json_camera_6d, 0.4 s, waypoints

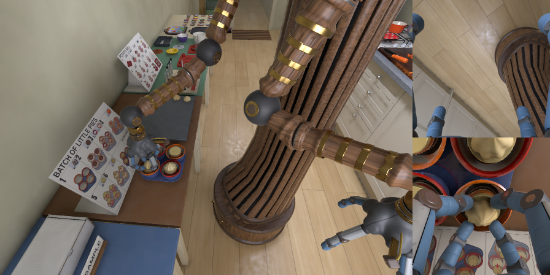R -271 119 966, 2 69 72, -71 51 -48, 41, tips 0 -30 179, 32 0 179, 0 31 179, -31 0 178. L 440 287 573, 1 70 72, -100 8 -6, 195, tips 0 110 179, 110 0 179, 0 -110 179, -110 0 179. Base. Camera 841, -1 -70 -72
{"right": {"position": [-0.271, 0.119, 0.966], "rotation": [0.701, 0.506, -0.504, -0.713, 0.513, -0.478], "gripper": 0.041, "thumb": [0.000, -0.030, 0.179], "index": [0.032, 0.000, 0.179], "middle": [0.000, 0.031, 0.179], "ring": [-0.031, 0.000, 0.178]}, "left": {"position": [0.440, 0.287, 0.573], "rotation": [0.095, 0.714, -0.693, -0.995, 0.077, -0.058], "gripper": 0.195, "thumb": [0.000, 0.110, 0.179], "index": [0.110, 0.000, 0.179], "middle": [0.000, -0.110, 0.179], "ring": [-0.110, 0.000, 0.179]}, "base": [0.000, 0.000, 0.000]}

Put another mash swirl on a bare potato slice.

{"right": {"position": [-0.271, 0.117, 0.963], "rotation": [0.701, 0.507, -0.502, -0.713, 0.512, -0.479], "gripper": 0.043, "thumb": [0.000, -0.031, 0.179], "index": [0.033, 0.000, 0.179], "middle": [0.000, 0.032, 0.179], "ring": [-0.032, 0.000, 0.178]}, "left": {"position": [0.440, 0.287, 0.573], "rotation": [0.082, 0.715, -0.695, -0.997, 0.064, -0.052], "gripper": 0.195, "thumb": [0.000, 0.110, 0.179], "index": [0.110, 0.000, 0.179], "middle": [0.000, -0.110, 0.179], "ring": [-0.110, 0.000, 0.179]}, "base": [0.000, 0.001, 0.000]}
